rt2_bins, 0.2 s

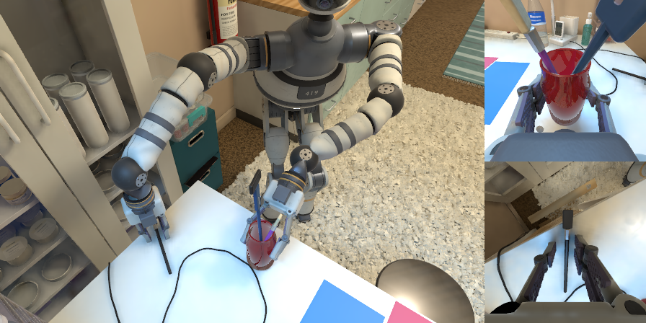R 482 -517 18, 0 0 -100, -30 95 0, 32. L 587 -266 73, 71 -60 -37, -64 -76 0, 65. Camera 929 -340 734, -67 8 -74, 15 99 -3

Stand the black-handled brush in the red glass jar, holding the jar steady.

0 128 128 128 128 128 128 207 128 128 128 128 128 128 136
